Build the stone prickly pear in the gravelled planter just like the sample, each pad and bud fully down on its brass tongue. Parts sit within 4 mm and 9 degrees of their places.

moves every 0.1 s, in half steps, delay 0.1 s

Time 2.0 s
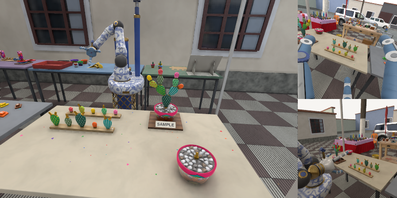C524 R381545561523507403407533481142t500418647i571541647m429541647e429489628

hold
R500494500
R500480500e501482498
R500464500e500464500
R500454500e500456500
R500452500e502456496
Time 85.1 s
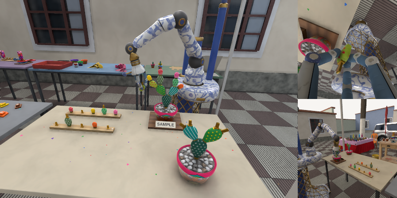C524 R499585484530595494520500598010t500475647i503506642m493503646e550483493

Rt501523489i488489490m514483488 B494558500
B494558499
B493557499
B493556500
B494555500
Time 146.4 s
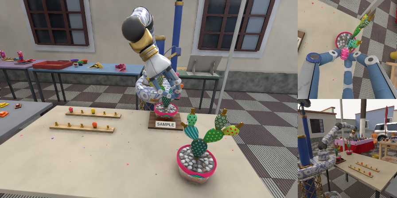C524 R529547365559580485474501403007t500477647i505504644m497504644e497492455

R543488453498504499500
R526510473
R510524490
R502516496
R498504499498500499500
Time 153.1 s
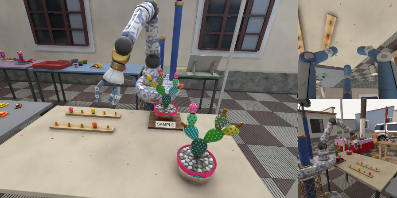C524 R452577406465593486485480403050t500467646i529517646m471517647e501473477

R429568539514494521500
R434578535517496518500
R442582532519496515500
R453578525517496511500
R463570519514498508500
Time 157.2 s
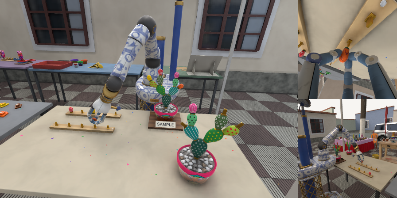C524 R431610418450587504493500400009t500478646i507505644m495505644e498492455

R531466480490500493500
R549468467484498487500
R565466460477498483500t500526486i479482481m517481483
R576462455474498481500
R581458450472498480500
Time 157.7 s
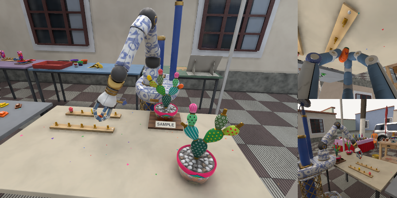C524 R446600409461591488493484402009t500477646i507505644m495505644e499482464

R582458448473498479500
R583458447474498477500t500526485i480482481m516481484
R583460447478498477500
R584460445484500475500
R584458445490500472500
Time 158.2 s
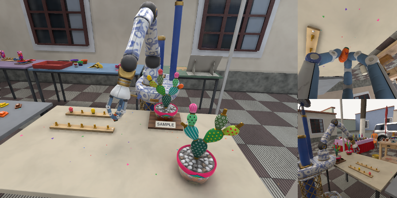C524 R470589394480592468488465407009t500477646i507505644m495504644e499476473

R582458444497498471500t500527485i481482482m515481485
R582458444502498471500
R583460442507500470500
R582460444512500468500m514480486
R579460445515498467500
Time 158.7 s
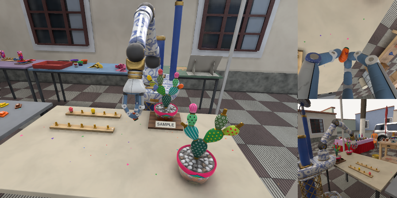C524 R493577379505596472479473406009t500477646i507504644m495504644e495479469

R578462444518498466500
R578464444520498467500i482482483m513480486
R576466447520498467500
R571470452518498471500
R562482460512498477500
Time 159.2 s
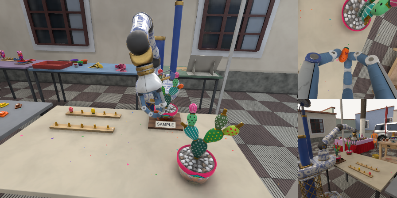C524 R515567365533594489477497403009t500477646i507504644m495504644e495496452

R554498472508500484500
R542510481505500491500t500528484i483481483m512480487
R529514488
R516510495499500497500
hold
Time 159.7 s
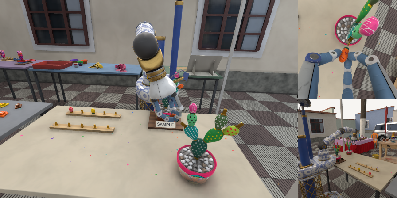C524 R525568360541591493477503403009t500477646i507504644m495504644e498505445

Ri484481484m511480488
hold
hold
R501500498499498502500
R505500496
R507500495
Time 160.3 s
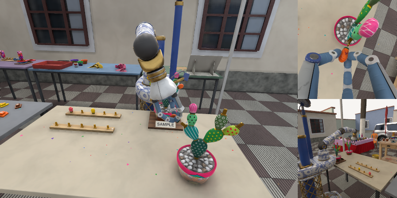C524 R525568360541591493478502403009t500477646i507504644m495504644e498506445

R506502497497500501500m510480488
R507504499
R506504501i485480484
R504506500499500497500
R503508499500500496500
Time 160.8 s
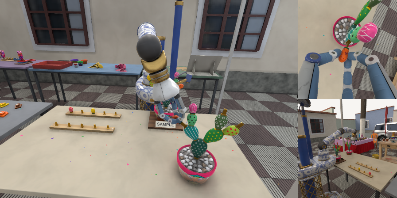C524 R527569359540591492478501402009t500477646i507504644m495504644e499505445

R500506500
hold
Rt500529483i486480485m509481489
hold
hold
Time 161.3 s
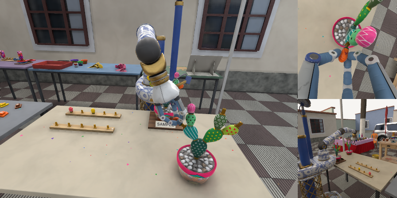C524 R527570359542590492478502402009t500477646i507504644m494504644e498506445

R505502498
R510506498
R513506498
R511506497
R508504498
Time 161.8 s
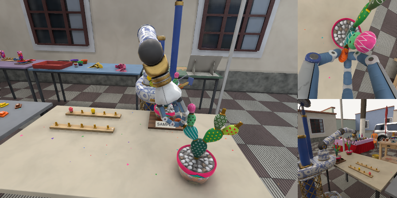C524 R530572358542590492478502402009t500477646i507504644m494504644e500507444

R505504498
hold
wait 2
Rt500523488i487488490m509488493
R497498501t500508497i496494497m502495498
Rt500499500i501500500m499500500
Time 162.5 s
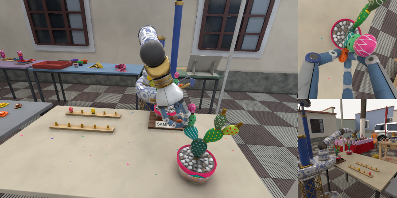C524 R530572358542590492478502402010t500477646i507505645m494505645e500507444

Rt500499500m499500500
Rt500499500i502500500m498500500
Rt500499500i502501500m498501500
Rt500495500i507504500m493503500
Rt500487500i517509501m480510501
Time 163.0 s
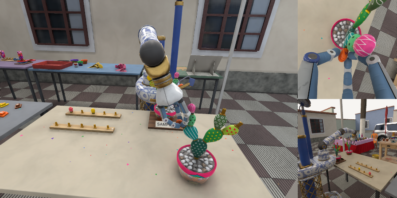C524 R530572358542590492478502402016t500473647i510506645m492506645e500507444

Rt500484500i521512501m477512501
Ri517510501m481510501
Rt500496500i510506501
R497498501t500505500i498499501m503498501
R486490504t500511500i496498500m504498500
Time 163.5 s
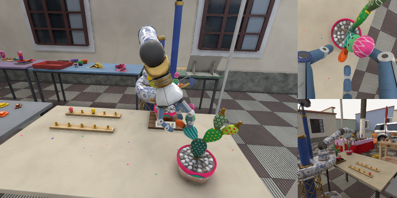C524 R530572358542590492478502402060t500457647i531518646m468518646e500507444

R473482508t500512500m504498500
R466478509t500503499i495497498m505497498
R468478508t500509497i484491495m516491495
R481486506t500503500i498499500m502499500
Rt500509498i493496498m507496498
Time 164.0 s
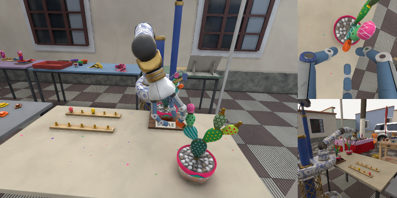C524 R523567360542590492478502403033t500471645i519511644m481511644e496504446

Rt500498502i507504503m493504503
Rt500497501
B500499500
B500493500
R500500500 B499482500
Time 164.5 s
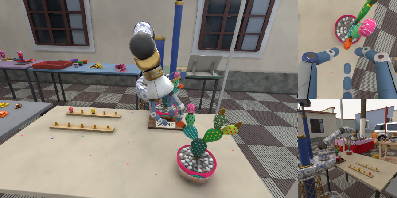C524 R523567360542590492478502402041t500471646i525514647m475514647e495504447

B498470500
B497460500
B497454501
B497451501
B497450500
